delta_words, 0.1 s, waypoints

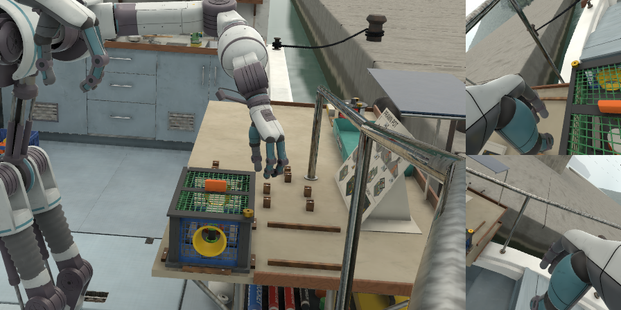R -265 242 1042, 0 100 0, 97 0 -25, 55, tips 22 19 154, 30 95 155, 6 94 155. L 120 584 1557, 1 100 -1, -55 2 83, 31, tips 21 -32 153, 30 -83 155, 5 -83 155. Base. Camera 1659, 2 33 94, 100 -6 0

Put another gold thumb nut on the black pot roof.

R right 0 tipaway 0 close 18t500512500i500490500m500492500 L right 19 down 13 away 91 tipaway 1 cw 2 close 1t500500500i500500500m500500500 B500500500
